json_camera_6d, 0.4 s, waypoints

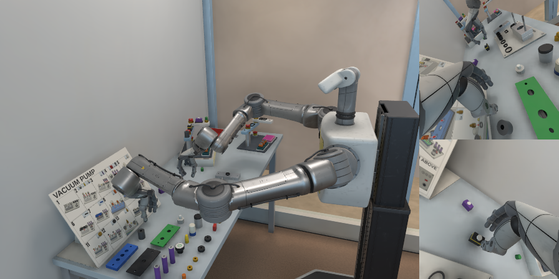R -104 166 1602, 6 93 37, -88 -13 46, 33, tips 15 26 134, 26 75 135, 7 75 135, -11 44 71. L -238 293 1309, 6 93 37, -22 38 -90, 46, tips 14 -20 134, 26 -82 135, 7 -82 135, -11 -43 71. Base. Camera 1583, -5 -93 -36
{"right": {"position": [-0.104, 0.166, 1.602], "rotation": [-0.477, 0.349, -0.807, -0.877, -0.131, 0.462], "gripper": 0.033, "thumb": [0.015, 0.026, 0.134], "index": [0.026, 0.075, 0.135], "middle": [0.007, 0.075, 0.135], "ring": [-0.011, 0.044, 0.071]}, "left": {"position": [-0.238, 0.293, 1.309], "rotation": [0.974, 0.030, -0.224, -0.218, 0.378, -0.900], "gripper": 0.046, "thumb": [0.014, -0.020, 0.134], "index": [0.026, -0.082, 0.135], "middle": [0.007, -0.082, 0.135], "ring": [-0.011, -0.043, 0.071]}, "base": [0.000, 0.000, 0.000]}

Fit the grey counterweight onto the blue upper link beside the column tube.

{"right": {"position": [-0.106, 0.172, 1.597], "rotation": [-0.449, 0.344, -0.825, -0.892, -0.121, 0.435], "gripper": 0.032, "thumb": [0.015, 0.027, 0.134], "index": [0.026, 0.075, 0.135], "middle": [0.007, 0.075, 0.135], "ring": [-0.011, 0.044, 0.072]}, "left": {"position": [-0.265, 0.324, 1.253], "rotation": [0.982, 0.014, -0.189, -0.181, 0.367, -0.912], "gripper": 0.046, "thumb": [0.014, -0.019, 0.134], "index": [0.026, -0.083, 0.135], "middle": [0.007, -0.082, 0.135], "ring": [-0.011, -0.043, 0.071]}, "base": [0.000, 0.000, 0.000]}
